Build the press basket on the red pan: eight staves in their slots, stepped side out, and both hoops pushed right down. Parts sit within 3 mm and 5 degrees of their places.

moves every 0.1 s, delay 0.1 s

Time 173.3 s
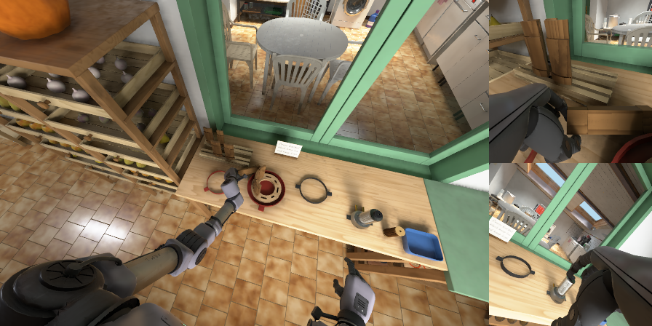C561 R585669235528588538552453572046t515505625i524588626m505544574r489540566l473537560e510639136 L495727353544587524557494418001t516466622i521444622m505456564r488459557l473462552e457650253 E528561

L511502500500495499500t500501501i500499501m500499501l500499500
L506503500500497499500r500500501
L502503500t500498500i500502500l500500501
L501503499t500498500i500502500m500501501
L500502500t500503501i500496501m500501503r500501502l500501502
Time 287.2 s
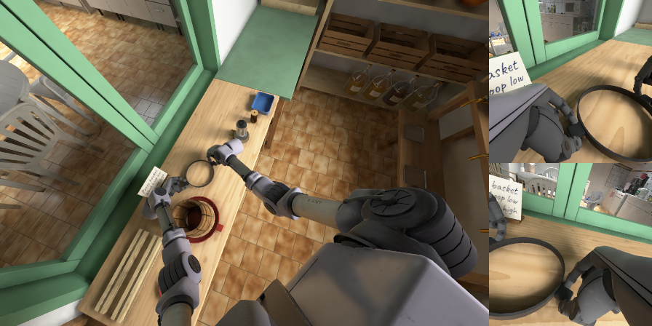C569 R456715335484595474422504563007t516530624i522561625m505544568r489540560l473538555e530643272 L420715302552582524555489417007t515468623i522437624m505456566r489460558l473461553e457637217 E459568

R498478497495497502500m500500497r500501497l500501498 L500477494500499498500
R497472495492495503500 L500471489501497498500m500499498r500499499l500499498
R494468491491493504500m500500497l500501498 L500468482502496497500
R492467488490492504500m500501498r500501499 L499467477501495497500
R491466486489491504500 L498466474501494497500r500499499
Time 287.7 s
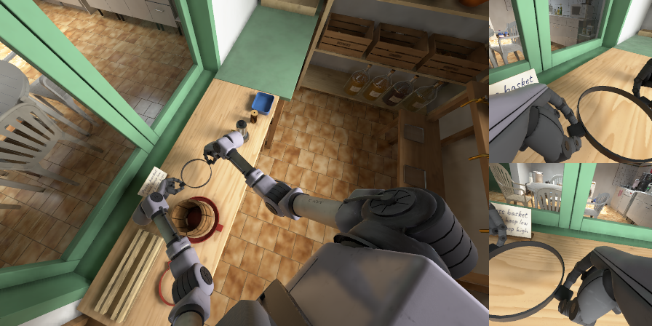C569 R454701331481591462418507557008t515530624i522561625m505544564r488541557l473539552e531644272 L420701296553579529560488421007t515468623i522437624m505455562r488458556l472460551e465644209 E459568

R491466486488491504500m500501499r500501499l500501499 L499466474502494496500
R491467486488491504500 L500467474502494496500
R490467485488491504500 L500467474502494497500
R490468485489491503500 L500467475502494497500
R490468486490491502500 L500468476502494497500
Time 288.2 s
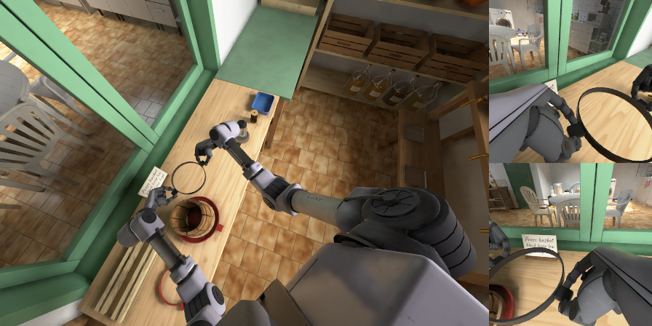C569 R449683321483579441410512542008t515530624i522561625m505545563r488542556l472540551e529641276 L421682282553576539570487430007t515468623i522437624m505455562r488457556l472460551e474650195 E459568

R490470486493492501500 L499470478501495498500
R491472487497493500500 L500473480501495499500
R494480491499494500500 L500481486500497499500
R497489495 L500490493500499500500
L499495498
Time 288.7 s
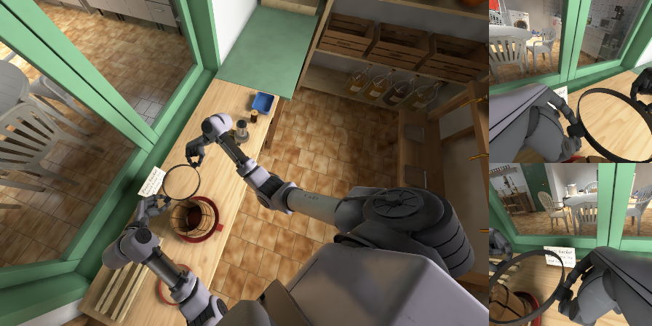C569 R445669314489574434406514531008t515530624i522561625m505545563r488542556l472540551e524639277 L421669272550574545577486437007t515468623i522437624m505455562r488457556l472460551e478652186 E459568

hold
hold
R500499501
B499500501
B491498509
R500500500 B476495522
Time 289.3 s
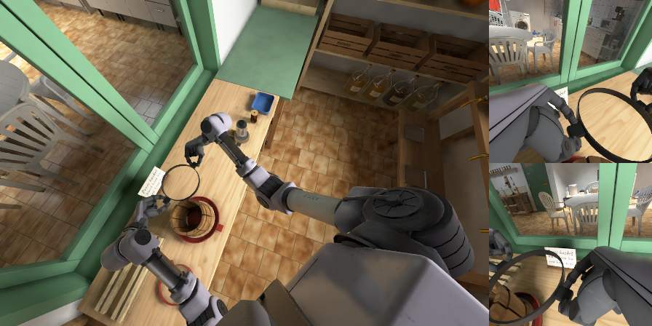C569 R445668314489574434406513531008t515530624i522561625m505545563r488542556l472540551e524638276 L421668271550574545577487438007t515468623i522437624m505455562r488457556l472460551e478652186 E459568

B462492535
B453489543
B452489543
B457490539
B471493527
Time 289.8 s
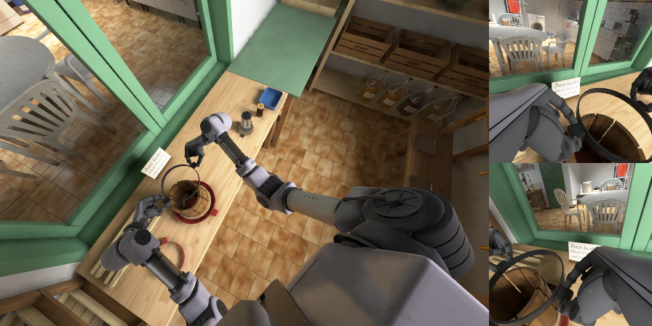C568 R446669315489574434406514531008t515530624i522561625m505545563r488542556l472540551e524639277 L421668272550574545577487438007t515468623i522437624m505455562r488457556l472460551e478652187 E459568

B487497512
hold
hold
hold
hold
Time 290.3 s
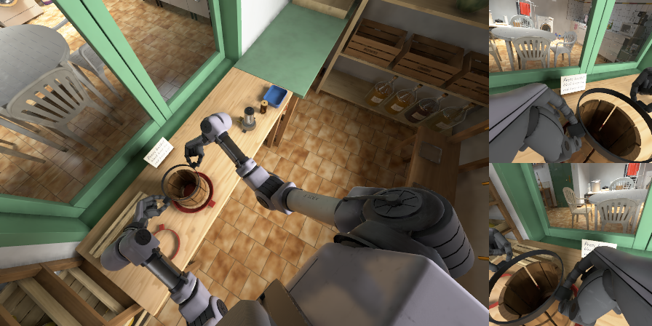C567 R443667320487574434407513533008t515530624i522561625m505545563r488542556l472540551e521637280 L418667277550574545576487436007t515468623i522437624m505455562r488457556l472460551e474651190 E459568

hold
hold
R500501500500500500500 L499500500500500500500t506464482
R499502500 L499502499
R499506499 L499506499
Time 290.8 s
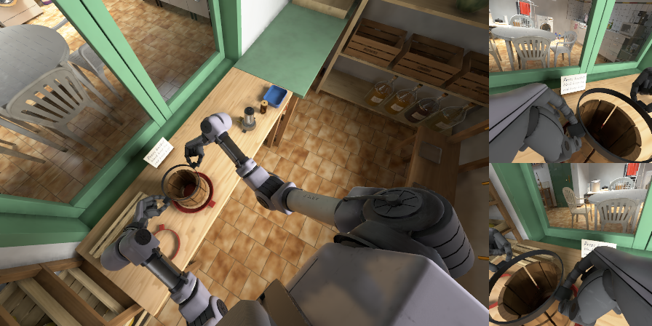C567 R444668319487574434407514534008t515530624i522561625m505545563r488542556l472540551e521638280 L418667277550574545576487437007t515468623i522437624m505455562r488457556l472460551e474651190 E459568

R499510499 L498510499
R499514498499499500500 L498514499
R499517499 L499517499500501499500
R500517500 L499517499
R500516500 L499516500500501500500
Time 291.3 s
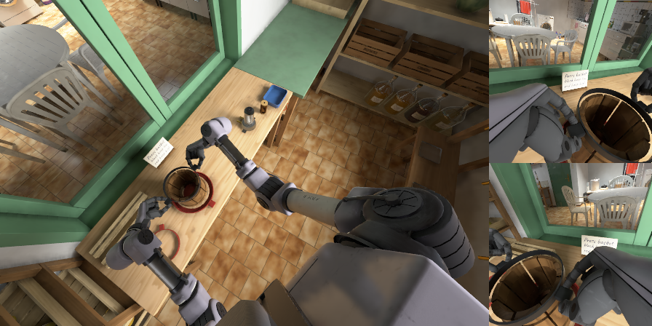C567 R443674319487574434407514534008t515530624i522561625m505545563r488542556l472540551e522638280 L418673276551574544576486437007t515469623i522437624m505455562r488457556l472460551e474651188 E459568

R500511500 L500511500
R500506500 L500506500
hold
hold
hold
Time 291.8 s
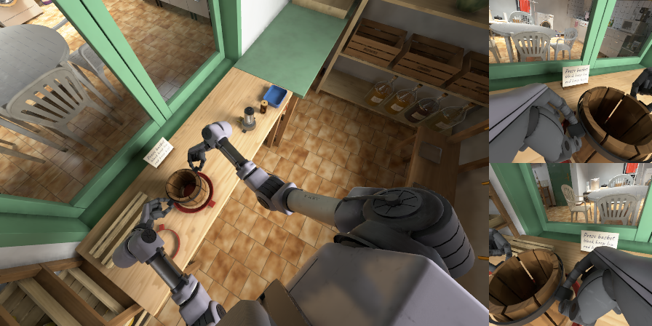C567 R443680318487574434407514534008t515530624i522561625m505545563r488542556l472540551e522638280 L418679276551574544576486436007t515469623i522437624m505455562r488457556l472460551e474651187 E459568

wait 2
R500500501500498500500 L500501500
R500501501 L500502500
R500503501 L500504500
R500504500500499499500 L500505500
R500505500 L500505500
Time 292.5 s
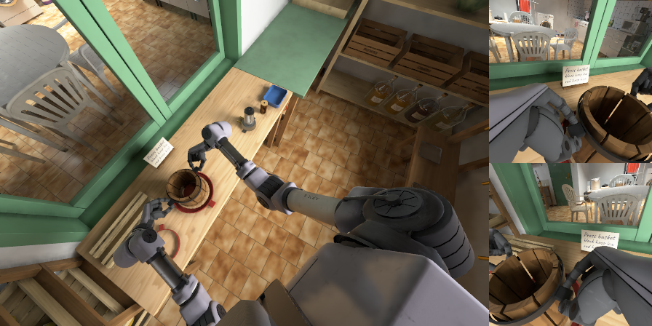C567 R443680319488574434407514533008t515530624i522561625m505545563r488542556l472540551e522638280 L418680276551574544576486436007t515469623i522437624m505455562r488457556l472460551e474651187 E459568

R500505500 L499505500
R500504500 L499504500
R500503500 L500503500
hold
L500500500501501499500
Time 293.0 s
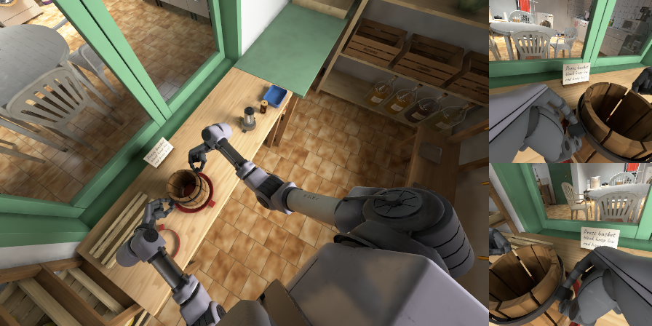C567 R443683319488574434407515533008t515530624i522561625m505545563r488542556l472540551e521637280 L418683276551574544576486436007t515469623i522437624m505455562r488457556l472460551e474652187 E459568

hold
hold
R500501501 L500501500
R500503501499498500500t505541479i497463478r500501500l500501500 L500503500500500500500
R499507500 L500507500
